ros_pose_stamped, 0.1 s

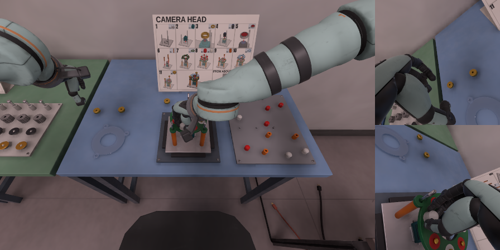R 402 15 123, -1 0 -100, 78 63 -1, 12, tips 13 28 104, 20 51 106, 6 53 105. L 447 285 203, 0 -1 -100, -94 -34 0, 25, tips 13 -13 91, 13 -66 91, 5 -36 63. Base. Head 0 48. Camera 130 2 509, 58 0 -82, 0 -100 0
right_pose: {position: {x: 0.4024, y: 0.0146, z: 0.1226}, orientation: {x: -0.430, y: -0.903, z: 0.004, w: 0.004}}
right_gripper: {position: 0.0116}
right_thumb: {thumb_x: 0.0126, thumb_y: 0.0277, thumb_z: 0.1045}
right_index: {index_x: 0.0204, index_y: 0.0508, index_z: 0.1057}
right_middle: {middle_x: 0.0057, middle_y: 0.0529, middle_z: 0.1046}
left_pose: {position: {x: 0.4467, y: 0.2851, z: 0.2027}, orientation: {x: 0.820, y: -0.572, z: 0.002, w: 0.002}}
left_gripper: {position: 0.0251}
left_thumb: {thumb_x: 0.0129, thumb_y: -0.0133, thumb_z: 0.0910}
left_index: {index_x: 0.0132, index_y: -0.0656, index_z: 0.0912}
left_middle: {middle_x: 0.0053, middle_y: -0.0363, middle_z: 0.0626}
base: {forward: 0.0000, left: 0.0000, turn_left: 0.000}
head: {pan: -0.001, tilt: 0.839}

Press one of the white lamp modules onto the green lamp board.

right_pose: {position: {x: 0.4023, y: 0.0140, z: 0.1207}, orientation: {x: -0.430, y: -0.903, z: 0.005, w: 0.004}}
right_gripper: {position: 0.0136}
right_thumb: {thumb_x: 0.0126, thumb_y: 0.0271, thumb_z: 0.1045}
right_index: {index_x: 0.0201, index_y: 0.0515, index_z: 0.1058}
right_middle: {middle_x: 0.0056, middle_y: 0.0536, middle_z: 0.1048}
left_pose: {position: {x: 0.4467, y: 0.2849, z: 0.2029}, orientation: {x: 0.820, y: -0.573, z: 0.002, w: 0.002}}
left_gripper: {position: 0.0253}
left_thumb: {thumb_x: 0.0129, thumb_y: -0.0128, thumb_z: 0.0909}
left_index: {index_x: 0.0130, index_y: -0.0658, index_z: 0.0911}
left_middle: {middle_x: 0.0053, middle_y: -0.0363, middle_z: 0.0627}
head: {pan: -0.002, tilt: 0.837}
